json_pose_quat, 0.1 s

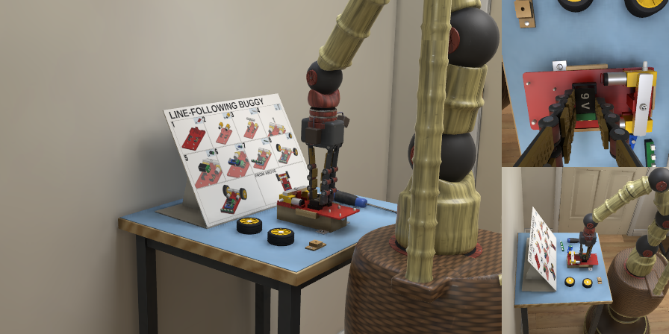R 362 -74 77, 0 1 -100, 100 -1 0, 25. Camera -536 1262 534, 62 -75 -24, -77 -64 1
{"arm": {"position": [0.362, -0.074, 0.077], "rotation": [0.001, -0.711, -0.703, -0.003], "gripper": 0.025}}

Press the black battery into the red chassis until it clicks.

{"arm": {"position": [0.360, -0.074, 0.067], "rotation": [0.002, -0.711, -0.703, -0.002], "gripper": 0.000}}
